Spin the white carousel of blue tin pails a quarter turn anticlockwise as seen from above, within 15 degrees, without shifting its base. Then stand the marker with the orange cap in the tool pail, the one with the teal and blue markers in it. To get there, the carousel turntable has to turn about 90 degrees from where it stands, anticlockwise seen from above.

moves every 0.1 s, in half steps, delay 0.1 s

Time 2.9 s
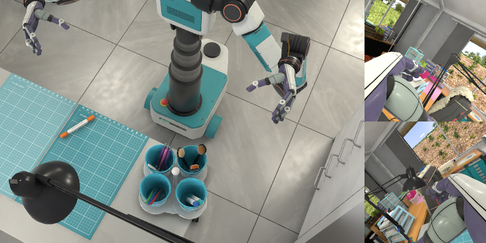C564 R408785461578515439440489420093t515490622i521603619m504605623r487605619l472601598e395846561 L565774401417517447451520585093t515510622i521397619m504395623r487394619l472399598e608851463

hold
Rm500499500
Ri498500500m500485501r500493502l500498501
Ri496500500m500461494r500464501l501481507
Ri495500500m501443477r501442485l504457503
Rm502450466r503441464l509441481
Rm502472471r504464462l509453467
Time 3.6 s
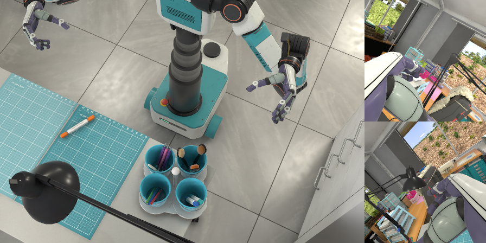C564 R408785461578515439440489420070t515490622i516603619m505546603r489546606l475556601e395846561 L565774401417517447451520585093t515510622i521397619m504395623r487394619l472399598e608851463

Rm501490485r503485473
Rm501498494l503494489
Rm500499498r500499495l501499498
Rl501499498 Lm500501500
Rl501500497 Li498500500m500515501r500508502l500502501
Rl501500498 Li496500500m500539494r500536501l501519507
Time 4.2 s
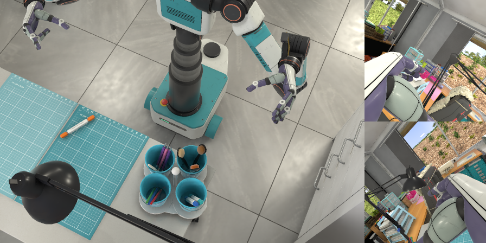C564 R408785461578515439440489420065t515490622i516603619m506536587r491532579l481532573e395846561 L565774401417517447451520585093t515510622i521397619m504396623r487395619l472399598e608851463

Rr500500499l501500499 Li495500500m501557477r501558485l504543503
Rl501500499 Lm502549466r503559464l509560481
Lm502528471r505536463l509547467
Lm501510485r503514474
Lm501503494l502505489
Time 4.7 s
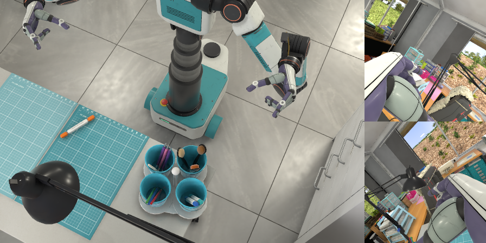C564 R408785461578515439440489420065t515490622i516603619m506536587r491532578l481532571e395846561 L565774401417517447451520585065t515510622i516397619m506462590r491466587l480465580e608851463

Lm500501498r500502494l501501495
L498504496500502500500t500496500i500503501l501501497
L492510490499506497500t500492500i499506502
L483520478500512493500t500490500i499509502r500500499
L475532465499518487500t500490500i500510502
